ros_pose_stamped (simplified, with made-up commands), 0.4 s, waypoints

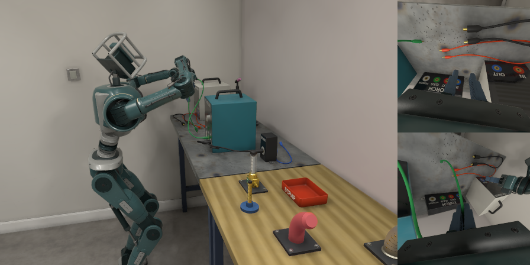R 465 154 1197, 39 55 -74, -49 80 34, 5. L 482 399 1063, 41 -10 -91, 21 98 -2, 26. Base. Camera 93 -1645 1487, 21 93 -30, 97 -23 -3
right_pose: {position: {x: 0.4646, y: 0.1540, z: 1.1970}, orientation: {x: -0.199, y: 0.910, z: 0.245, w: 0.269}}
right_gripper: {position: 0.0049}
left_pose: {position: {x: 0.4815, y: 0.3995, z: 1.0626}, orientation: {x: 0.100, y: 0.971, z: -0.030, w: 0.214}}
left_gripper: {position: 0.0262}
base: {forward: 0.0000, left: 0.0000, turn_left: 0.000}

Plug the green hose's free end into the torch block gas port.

right_pose: {position: {x: 0.3979, y: 0.1203, z: 1.0615}, orientation: {x: -0.195, y: 0.846, z: 0.337, w: 0.365}}
right_gripper: {position: 0.0000}
left_pose: {position: {x: 0.4814, y: 0.3993, z: 1.0626}, orientation: {x: 0.100, y: 0.971, z: -0.030, w: 0.214}}
base: {forward: -0.0001, left: 0.0000, turn_left: 0.000}
